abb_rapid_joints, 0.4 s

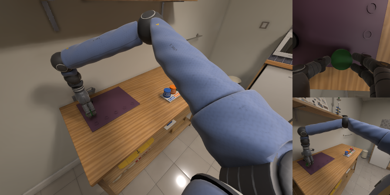R joints 106 8 -112 90 -71 16 -26, 771 100 62, -2 -1 -100, -95 -30 2, 52, tips 0 -38 177, 15 36 178, -15 36 178. Torso joints 621. Base. Head -24 40. Camera 135 -37 626, 70 -31 -64, -41 -91 0
MoveAbsJ [106.1,7.8,-112.0,90.1,-71.0,16.5,-25.8], vmax, fine, tool0;
g_MoveTo 52.3;
Set_thumb [0.0,-38.4,176.6];
Set_index [15.2,36.5,178.1];
Set_middle [-15.2,36.3,178.0];
Set_torso [620.8];
Set_base [0.0,0.0,0.0];
Set_head [-24.2,39.8];

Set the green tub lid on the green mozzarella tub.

MoveAbsJ [106.2,7.8,-112.0,90.0,-71.2,16.7,-25.8], vmax, fine, tool0;
g_MoveTo 37.3;
Set_thumb [0.0,-35.9,175.4];
Set_index [15.2,33.8,177.3];
Set_middle [-15.2,33.7,177.2];
